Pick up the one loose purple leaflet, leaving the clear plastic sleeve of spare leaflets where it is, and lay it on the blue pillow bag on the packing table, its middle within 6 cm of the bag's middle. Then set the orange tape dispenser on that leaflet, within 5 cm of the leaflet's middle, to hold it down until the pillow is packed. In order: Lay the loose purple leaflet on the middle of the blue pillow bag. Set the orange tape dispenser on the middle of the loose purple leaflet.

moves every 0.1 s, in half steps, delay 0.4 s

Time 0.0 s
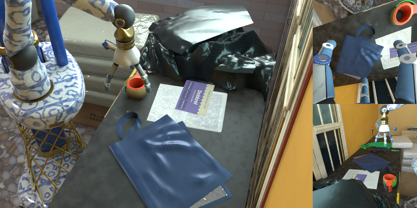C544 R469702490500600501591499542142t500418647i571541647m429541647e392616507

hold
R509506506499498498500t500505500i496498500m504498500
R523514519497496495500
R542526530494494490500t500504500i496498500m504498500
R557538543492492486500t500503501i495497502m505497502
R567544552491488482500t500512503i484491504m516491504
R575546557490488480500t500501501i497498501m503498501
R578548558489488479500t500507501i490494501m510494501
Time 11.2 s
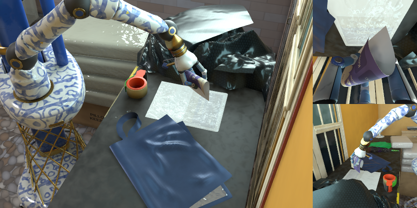C544 R533732519547586483569476569020t500482647i516509647m485509647e431640516

R461502409500506500500
R461504409500506500500
R460504407501506502500
R460506407501506502500
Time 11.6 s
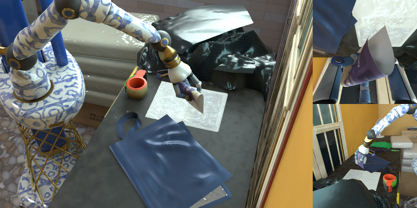C544 R525733500547586481571476566020t500482647i516509647m485509647e426636508

R461512409
R464528414500504500500
R465546420500504500500
R472560435
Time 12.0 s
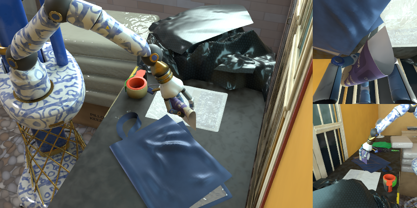C544 R517733480546587480574476563020t500482647i516509647m485509647e420634499

R476568446
R481562462
R486548473
R489538479
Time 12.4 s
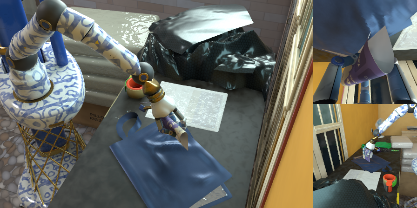C544 R509739461545587479576476561020t500482647i516509647m485509647e417636489

R489536479
R490530480
R492526484t500497500i502501500m498501500
R498512489t500492500i508504500m493504500
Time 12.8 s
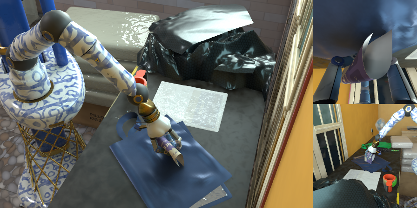C544 R505751453545587479576476561020t500482647i516509647m485509647e420642484

R504502495t500498500i504501500m498501500
R506496499t500495500i508503500m495503500
R504494500
R503494498t500491500i510505499m493504500
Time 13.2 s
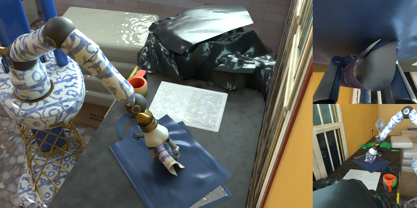C544 R503759448545587478576476560020t500482647i516510647m484509647e421646481

R505494497t500498500i504502500m498501500
R506496499t500495500i504502500m494503500
R506496499i500500501m496502500
R505496497t500492500i505503500m492505500
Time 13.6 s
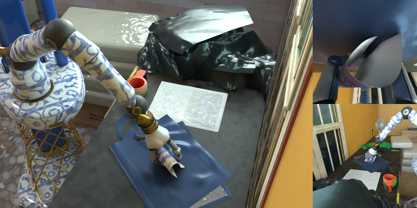C544 R504759448545587478576476560034t500475647i523513647m479512647e421646481

R505494497t500498500i500501500m498501500
R505494497t500494500i505503500m495503500
R505496497t500498500i502501500m498501500
R505496497t500493500i506504500m493504500
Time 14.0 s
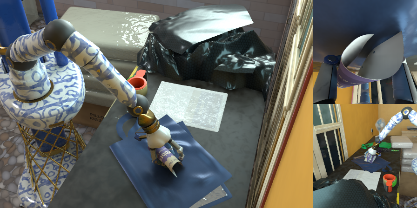C544 R505758447545587478576476560046t500469647i528516647m474515647e421647480

R506494499t500499500i502501500m498501500
R504496500t500494500i506503500m494503500
R503496498t500490500i509505500m491505500
Rt500485500i513507500m487508500
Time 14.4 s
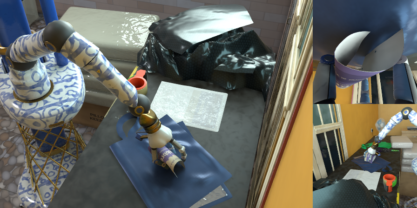C544 R506757446545587478576476560056t500464647i531518647m469518647e421647479

Rt500483500i515509500m485509500
Rt500483500i516509500m484509500
Rt500482499i516509499m484509499
hold
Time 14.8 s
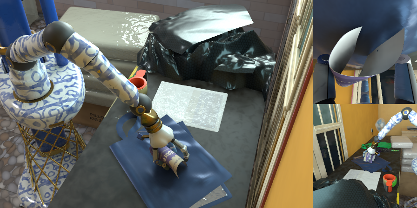C544 R507757446545587478576476560067t500458647i536521647m464521647e421647479

hold
Ri502501500
hold
hold
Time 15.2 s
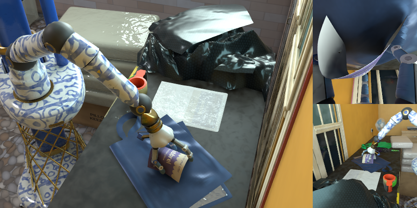C544 R507756446545587478576476560114t500434647i556532647m444532647e421647479

R501496494t500498500i502501500m498501500
R502490492t500494501i507504500m493504500
R499488491t500493501i509505500m491505500
R499484494
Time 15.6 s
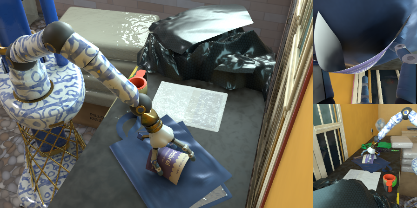C544 R507756446545587478576476560127t500428646i562536646m438536646e421647479

R499474494t500496500
R499462491
R498440489
R496422493
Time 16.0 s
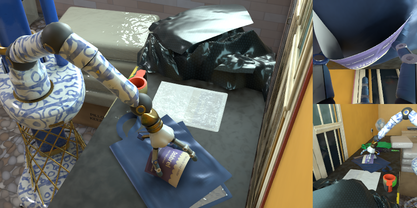C544 R508755445545587478576476560141t500422647i569540646m432540646e420647477

R491410505502496503500
R486412523501492506500t500503500i497498500m503498500
R478436551502488511500t500505500i495497500m505497500
R472468581501482513500
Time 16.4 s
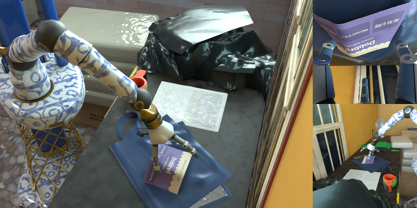C544 R507746443545587478576476560142t500418647i571541646m429541646e416644476

R469494594502480515500t500504500i496498500m504498500
R468506597503480517500t500503500i496498500m504498500
R467512600503480517500t500503500
R467514600502480515500t500503500e496486521
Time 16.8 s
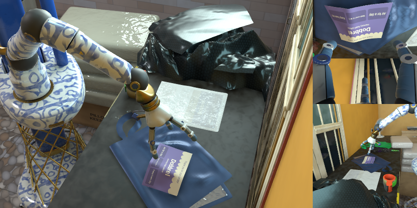C544 R504729448543588481574478564142t500421647i568539647m432539647e407635479

R467514600502482515500t500501501i497498501m503498501
R466512598503482517500t500508502i487492502m513492502
R467512600503480517500t500500499i499499500m502499500
R469514599503480517500t500507500i492495501m508495501
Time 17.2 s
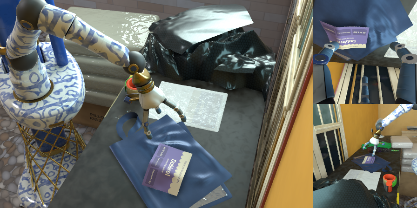C544 R497729469535593488565485574131t500425647i563536647m437536647e405629486

R469512599502480515500t500497498i507504498m493504498
R469512599502480515500i506504499m494504499
R468512597503480517500t500496499
R468512597503480517500
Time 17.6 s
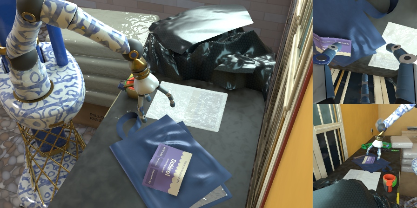C544 R491731487527596492557490581117t500430648i556532648m444532648e405627491

R468512597502482515500
R468512597502482515500
R470510593502482515500
R471510591501482513500
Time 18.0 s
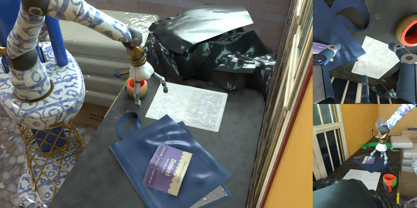C544 R482734511516599497544495590126t500428646i562536647m439535647e407626497

R474508580502488511500
R481506561501494506500
R491504531
R496502509
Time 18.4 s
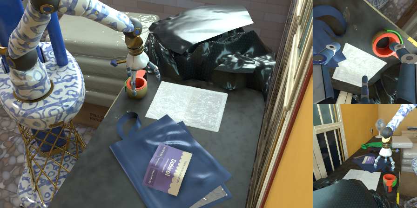C544 R475737532505600500531499595128t500428646i562536647m438536647e412627502

hold
hold
R499518503500498500500
R498542504t500505501i498499500m502499500
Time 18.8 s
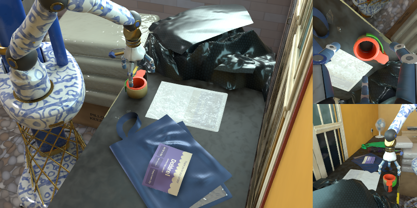C544 R471738546500600500525500597128t500428646i562536647m438536647e416628507

R498562504t500507501i494496500m506496500
R497572502t500506500i492495500m508495500
R498564501t500502500i497498500m503498500
R500546500i496498500m503498500
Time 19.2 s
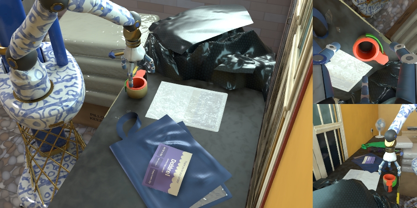C544 R470740546500600500525500597128t500428646i562536647m438536647e417629507

R500524500t500501500
Rt500502500
Rt500500499i499500500
Rt500504500i495497500m506497500
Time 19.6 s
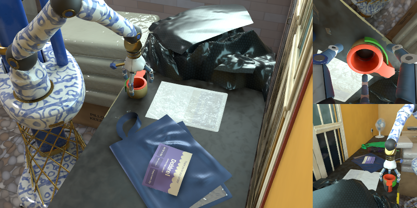C544 R470754546500600500525500597113t500435647i556532647m445532647e425635508

Rt500502500i499499500m501499500
Rt500505500i496498500m504498500
Rt500504500i501500500m504498500
Rt500504500
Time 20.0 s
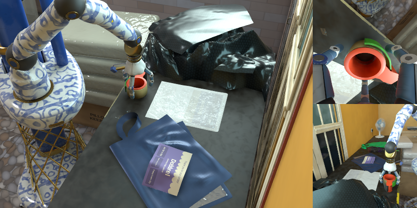C544 R470757546500600500525500597110t500435647i554531647m446531647e426636509

Rt500503500m504498500
Rt500503500m499500500
Rt500503500
Rt500503500i500501500m499501500
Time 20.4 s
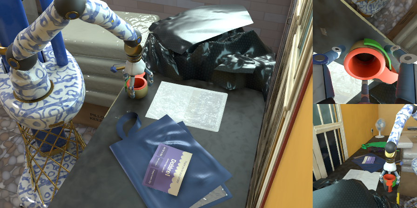C544 R470757546500600500525500597101t500441647i552530647m451528647e426636509

Rt500503500
hold
Rt500502500
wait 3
Rt500501500
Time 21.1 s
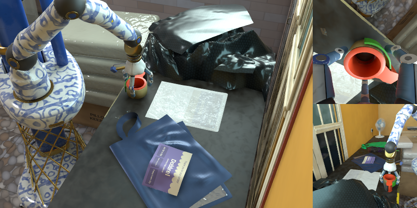C544 R470757546500600500525500597097t500447647i552530647m451529647e426636509

Ri495497500m505497500
Rt500507499i487492500m513492499
Rt500513499i480488499m520488498
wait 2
Rm518491498
hold
Ri481491499
hold
R500498500
R500486500
R499470498
R500450496
R503434493
R504426488
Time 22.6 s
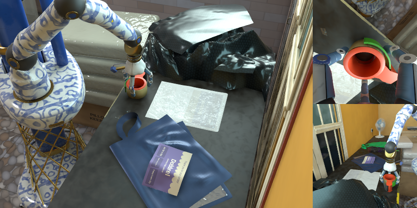C544 R470757546500600500525500597092t500449647i550528647m454526647e426636509

R505424485
R506434487e470482486
R505450490e481490488
R503472493e490494495
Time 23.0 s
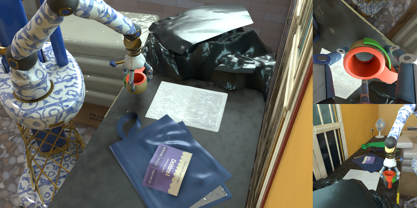C544 R470749546500600500525500597092t500449647i550528647m454526647e421632507

Re497498499
hold
hold
R505498481500504500500
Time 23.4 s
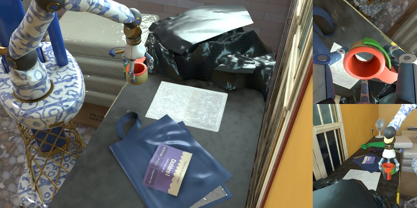C544 R472733543500600500525500597092t500449647i550528647m453526647e413627505

R510498459500508500500
R516498434501514502500
R520498417501518502500
R522498406500518500500
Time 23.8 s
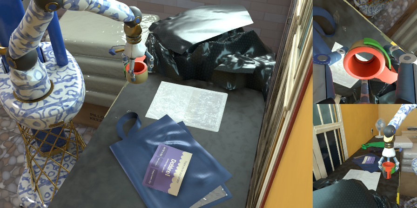C544 R472732542500600500525500597092t500449647i550528647m453526647e413627505

R524496401499520498500
R524496401499520498500
R524498401498522501500
R525498400498522501500
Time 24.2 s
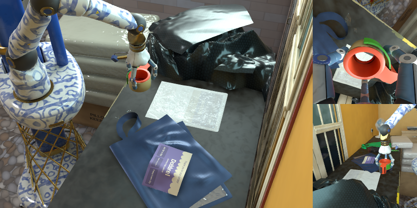C544 R476732527499600501535499594092t500449647i550528647m453526647e412627500

R524496398500520500500
R523496399499520498500
R524498398499522498500
R525498400500522500500
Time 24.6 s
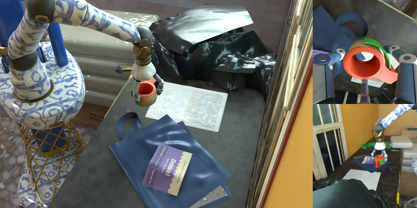C544 R481732505499600500550500587092t500449647i550528647m453526647e411629493

R525498400499520498500m519492498
R524496401497520499500
R524496401497520499500
R525498400499522498500
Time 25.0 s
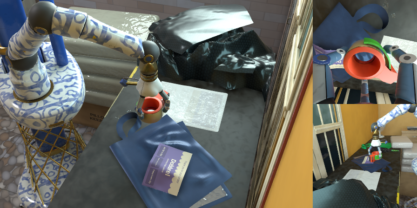C544 R486732486499600501561500579092t500449647i550528647m453526647e412634485

R525500400499522498500
R524510405499516498500
R523526411499512498500
R516556438
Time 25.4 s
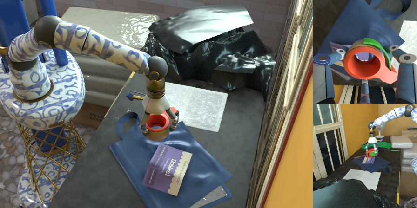C544 R492731461499600501574500567092t500449647i550528647m454526647e416642478

R510578466497502499500
R504572488
R502560499
R501546502
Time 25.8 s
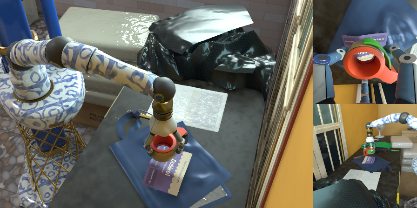C544 R497736441500600501581500558092t500449647i550528647m454526647e422656472

R499536503
R501530502
R500524500
R500514500
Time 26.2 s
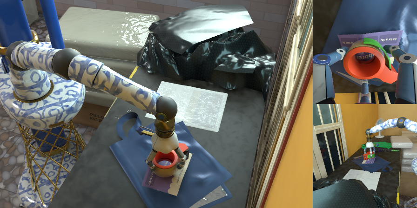C544 R498751439499600500581500558092t500449647i550528647m454526647e426665470

R500504500
hold
hold
R498500501t500506500i490496500m509495500
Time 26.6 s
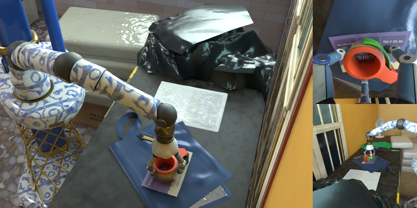C544 R498757439499600500581500558092t500449647i550528647m454526647e427668469

Rt500501500i500500501m500500501
R500500500t500499500i501500500m499500500
Rt500498500i501501500m499501500
Rt500498500i501501500m499501500
Rt500497500i502501500m498501500
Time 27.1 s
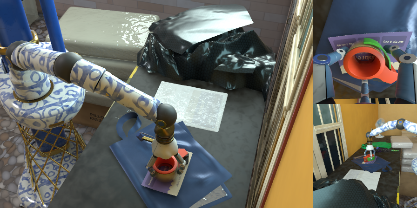C544 R498757439500600500581500558093t500448647i550528647m453527647e427668469

Rt500490500i507505500m493504500
Rt500488500i508505500m492505500
Ri505504499
Ri501501499m497502499
Ri498499499
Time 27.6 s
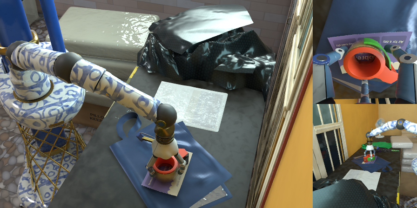C544 R498757439500600500581500558098t500446647i553529647m451528647e427669469

Ri498499500
R500490500t500496500i502502500m496503500
R500474500t500490500i508505500m491505500
R498454501e491484496
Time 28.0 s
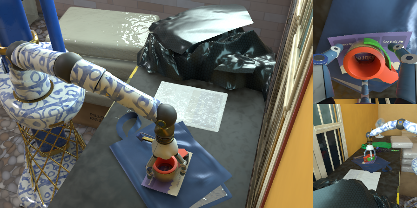C544 R498757439500600500581500558116t500435647i559534647m444532647e427669469

R498434501e488476500
R490422504
R479418515
R464424525
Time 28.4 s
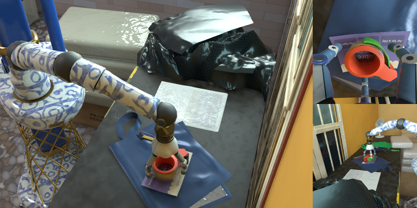C544 R498756439500600500581500558120t500432647i559534647m441534647e426667469

R452436529
R453454531
R461468524
R476480515
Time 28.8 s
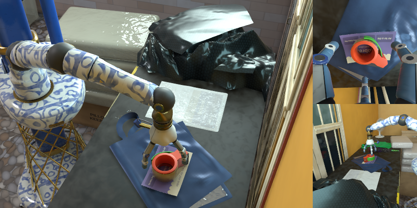C544 R496739440500600500581500558135t500424647i565538647m435538647e422658470

R491492508
hold
hold
hold
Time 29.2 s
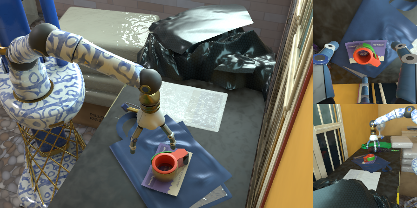C544 R487728446500600499581500558135t500424647i565538647m435538647e412644473

hold
hold
hold
hold
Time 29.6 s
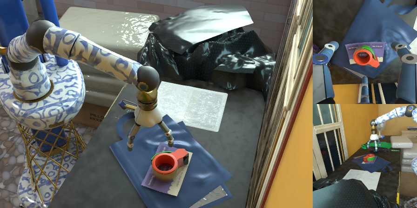C544 R486727447500600500581500558135t500424647i565538647m435538647e411643473

hold
hold
hold
hold
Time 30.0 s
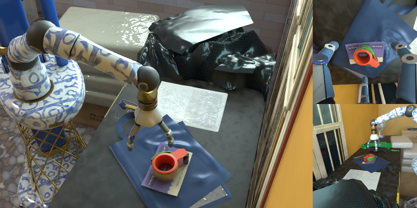C544 R486727447500600500581500558135t500424647i565538647m435538647e411643473

hold
hold
hold
hold
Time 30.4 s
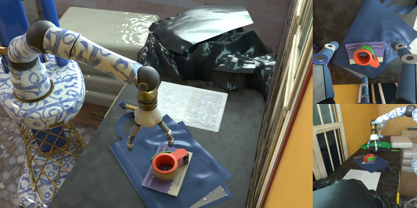C544 R486727447500600500581500558135t500424647i565538647m435538647e411643473

done
